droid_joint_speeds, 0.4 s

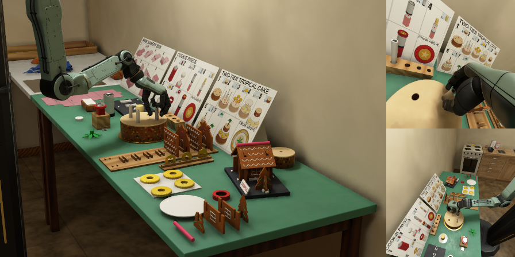R joints -37 -1 104 -29 -78 52, 507 212 113, 3 2 -100, 97 -26 3, 28, tips 19 33 149, 31 80 150, 8 80 150, -13 48 79. Torso joints 791. Base. Camera 53 -2196 855, 23 92 -32, 97 -25 0

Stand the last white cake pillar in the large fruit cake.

[-0.02, 0.07, 0.21, 0.01, -0.25, -0.14, 0.76, 0.000, 0.000, 0.000, 0.000, 0.000, 0.000, 0.000, 0.000, 0.000, 0.000, 0.000, 0.000, 0.000, 0.000, 0.000, 0.000]
